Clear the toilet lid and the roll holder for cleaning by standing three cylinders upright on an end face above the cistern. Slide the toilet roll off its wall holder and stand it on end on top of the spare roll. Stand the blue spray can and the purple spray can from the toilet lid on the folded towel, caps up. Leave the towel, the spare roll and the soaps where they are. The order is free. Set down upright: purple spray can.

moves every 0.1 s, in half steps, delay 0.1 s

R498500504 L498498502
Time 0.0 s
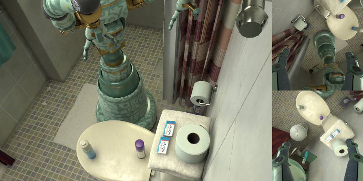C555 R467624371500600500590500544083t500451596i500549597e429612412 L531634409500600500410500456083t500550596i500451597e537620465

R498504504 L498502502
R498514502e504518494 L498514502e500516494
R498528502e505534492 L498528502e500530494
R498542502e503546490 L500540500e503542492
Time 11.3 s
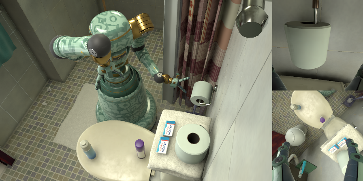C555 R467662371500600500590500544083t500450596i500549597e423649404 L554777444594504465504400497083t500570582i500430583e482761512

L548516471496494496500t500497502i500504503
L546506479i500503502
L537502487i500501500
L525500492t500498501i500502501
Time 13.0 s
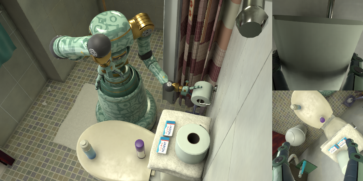C555 R467662371500600500590500544083t500450596i500549597e422649404 L567782436595501469501400499083t500554594i500442592e493766501

Lt500501499i500505502
Lt500494502i500514506
Lt500487504i500524508
Lt500490503i500517506
Lt500489504i500515505
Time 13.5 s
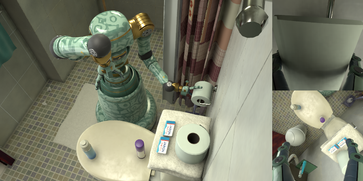C555 R467662371500600500590500544083t500450596i500549597e422649404 L567782436595501469501400499083t500551595i500447594e493766501

Lt500487504i500517505
Lt500481505i500523506
Lt500479504i500526506
Lt500477504i500528506
L500498500t500476503i500530505
hold
L500496500
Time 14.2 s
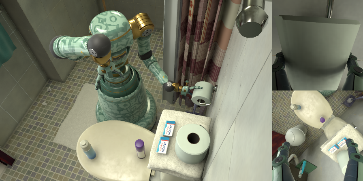C555 R467662371500600500590500544083t500450596i500549597e422649404 L567782436595501469501400499083t500547597i500451596e493766501

L500496502
L500496502
L500496502
L500494500
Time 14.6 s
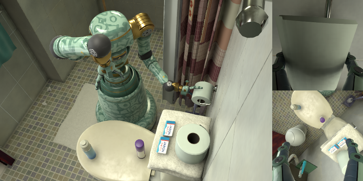C555 R467662371500600500590500544083t500450596i500549597e422649404 L567781436595501469501400499083t500545597i500451596e493766501

L500494500
hold
L498496502
hold
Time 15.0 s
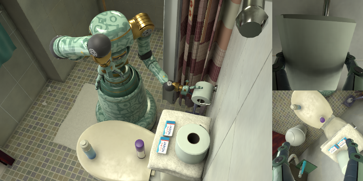C555 R467662371500600500590500544083t500450596i500549597e422649404 L567781436595501469501400499083t500545597i500451596e493766501

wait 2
L500496504
L497492508
L497488518498498500500
L498488528
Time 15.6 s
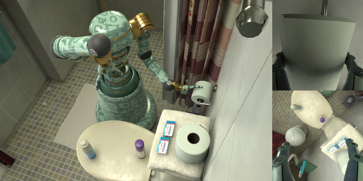C555 R467662371500600500590500544083t500450596i500549597e422649404 L567780437595501469501400499082t500544597i500451596e492765502

L505490540500496500500
L510494551500492498500
L514496557500490498500
L516498559500488500500
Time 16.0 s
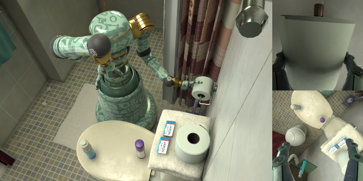C555 R467662371500600500590500544083t500450596i500549597e422649404 L568778445596501472501400500081t500543597i500451596e490764507

L514498559500484500500
L514498561500480500500
L512498561498476500500
L510500559498472500500
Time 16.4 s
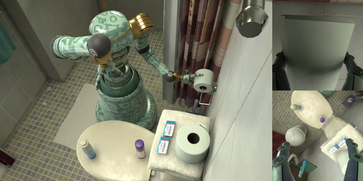C555 R467662371500600500590500544083t500450596i500549597e422649404 L571778458599501483501400500081t500543597i500451596e489762512

L506500557500470500500
L504498550500472500500
L501498536500478500500
L501498520500486500500
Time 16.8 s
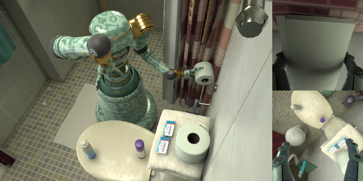C555 R467662371500600500590500544083t500450596i500549597e423649404 L573778470600501504501400500081t500543597i500451596e485762511

L499498510500492500500
hold
hold
hold
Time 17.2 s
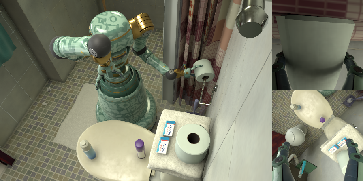C555 R467662371500600500590500544083t500450596i500549597e423649404 L573778473599501511501400500081t500543597i500451596e484763510

hold
hold
L502498500
hold
